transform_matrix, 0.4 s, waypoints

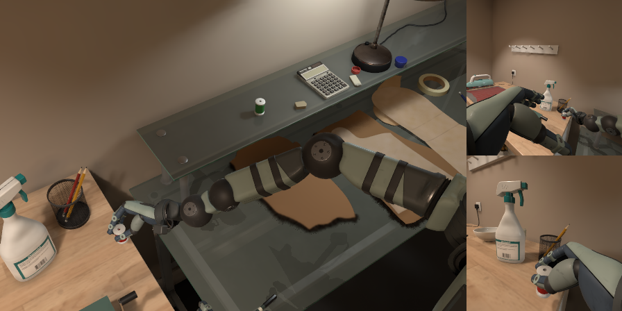R 769 -209 203, 57 51 -64, 78 -58 23, 7, tips 12 27 104, 18 48 106, 3 46 105, -11 45 101. L 458 21 431, 27 -84 -47, -96 -18 -21, 81, tips 13 10 103, 18 -89 104, 3 -89 105, -11 -90 102. Camera 419 327 1118, 11 -66 -74, -98 -19 3
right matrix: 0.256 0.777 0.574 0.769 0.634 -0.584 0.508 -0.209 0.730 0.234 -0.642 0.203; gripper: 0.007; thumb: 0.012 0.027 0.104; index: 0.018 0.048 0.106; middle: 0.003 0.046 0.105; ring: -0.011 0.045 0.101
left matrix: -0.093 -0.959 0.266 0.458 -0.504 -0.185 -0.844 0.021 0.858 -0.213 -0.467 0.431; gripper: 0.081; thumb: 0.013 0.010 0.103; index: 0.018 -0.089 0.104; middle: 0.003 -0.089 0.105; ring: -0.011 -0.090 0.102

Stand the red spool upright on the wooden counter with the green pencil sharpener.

right matrix: 0.230 0.796 0.560 0.787 0.646 -0.555 0.524 -0.161 0.728 0.241 -0.641 0.172; gripper: 0.000; thumb: 0.013 0.032 0.103; index: 0.018 0.041 0.103; middle: 0.003 0.045 0.104; ring: -0.010 0.045 0.102
left matrix: -0.095 -0.959 0.267 0.458 -0.504 -0.185 -0.844 0.022 0.859 -0.214 -0.466 0.431
